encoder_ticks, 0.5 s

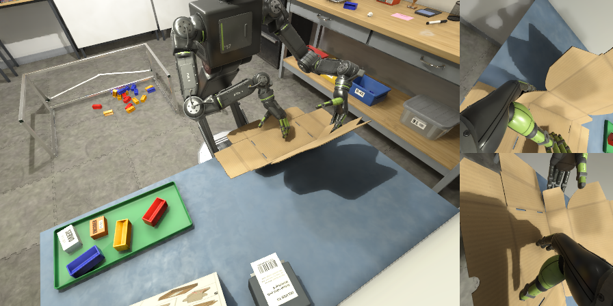R joints 44 18 -68 111 16 -93 29, 433 -17 23, 12 -33 -94, 82 57 -10, 96, tips 15 -12 123, 22 102 125, 4 106 125, -13 107 122, -28 104 102. L joints 32 29 -16 88 66 -76 78, 560 151 100, -1 -94 -34, -69 -24 68, 96, tips 15 12 123, 21 -107 124, 4 -107 125, -12 -107 121, -28 -105 102. Torso joints 403. Base. Camera 1045 -552 760, -60 31 -74, 50 87 -4
2550,2250,1275,3315,2227,987,2383,96,15,-12,123,22,102,125,4,106,125,-13,107,122,-28,104,102,2415,2376,1867,3051,2798,1187,2934,96,15,12,123,21,-107,124,4,-107,125,-12,-107,121,-28,-105,102,403,0,0,2048

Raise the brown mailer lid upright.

2550,2247,1272,3300,2243,981,2374,87,15,-12,124,25,91,128,4,106,125,-13,107,122,-28,104,102,2355,2350,1831,3229,2649,1203,3110,96,15,13,123,21,-105,124,4,-106,126,-12,-107,121,-28,-105,102,403,0,0,2048
